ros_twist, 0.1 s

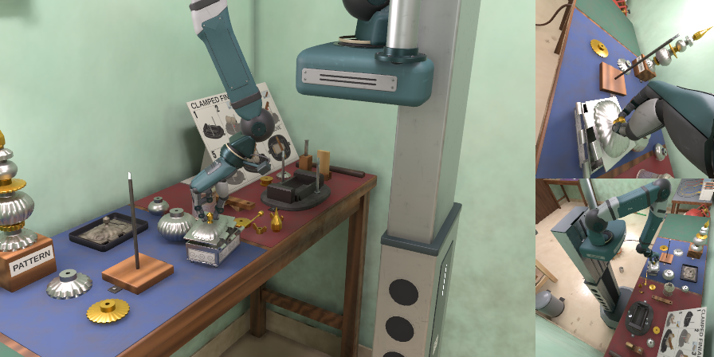R 340 199 105, 10 -12 -99, 69 72 -2, 4, tips 16 32 124, 16 58 126, 6 45 63. Base. Camera -310 1128 611, 44 -83 -35, -88 -47 1

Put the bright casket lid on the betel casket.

twist: {linear: {x: -0.005, y: 0.008, z: -0.020}, angular: {x: 0.00, y: 0.00, z: 0.00}}
gripper: {position: 0.000}
thumb: {thumb_x: 0.000, thumb_y: 0.000, thumb_z: 0.000}
index: {index_x: 0.000, index_y: 0.000, index_z: 0.000}
middle: {middle_x: 0.000, middle_y: 0.000, middle_z: 0.000}
cmd_vel: {linear: {x: 0.000, y: 0.000}, angular: {z: 0.00}}
